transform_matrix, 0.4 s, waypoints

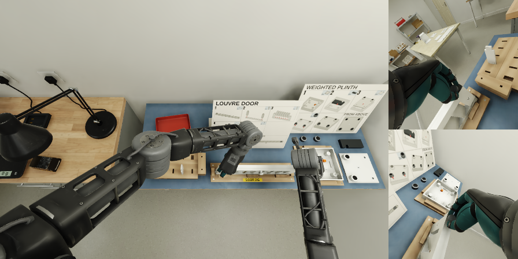R 480 -409 971, 0 0 -100, 22 -97 0, 14, tips 15 33 124, 23 61 125, 6 61 125, -10 40 60. L 388 -74 969, 0 0 -100, 97 -25 0, 14, tips 13 -32 124, 24 -60 125, 6 -62 125, -10 -40 61. Base. Head 16 67. Camera 216 16 1732, 38 10 -92, 27 -96 0
right matrix: 0.975 0.223 -0.004 0.480 0.223 -0.975 -0.001 -0.409 -0.004 0.000 -1.000 0.971; gripper: 0.014; thumb: 0.015 0.033 0.124; index: 0.023 0.061 0.125; middle: 0.006 0.061 0.125; ring: -0.010 0.040 0.060
left matrix: 0.246 0.969 -0.003 0.388 0.969 -0.246 -0.001 -0.074 -0.001 -0.003 -1.000 0.969; gripper: 0.014; thumb: 0.013 -0.032 0.124; index: 0.024 -0.060 0.125; middle: 0.006 -0.062 0.125; ring: -0.010 -0.040 0.061
base: 0.000 0.000 0.000
head: 0.272 1.170

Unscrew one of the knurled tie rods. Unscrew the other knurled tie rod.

right matrix: 0.789 0.614 0.001 0.480 0.614 -0.789 -0.002 -0.410 0.000 0.002 -1.000 0.971; gripper: 0.000; thumb: 0.016 0.044 0.121; index: 0.022 0.056 0.123; middle: 0.006 0.058 0.124; ring: -0.010 0.042 0.056
left matrix: -0.194 0.981 -0.002 0.389 0.981 0.194 0.001 -0.073 0.002 -0.002 -1.000 0.969; gripper: 0.000; thumb: 0.017 -0.050 0.118; index: 0.022 -0.050 0.122; middle: 0.006 -0.053 0.121; ring: -0.010 -0.041 0.058
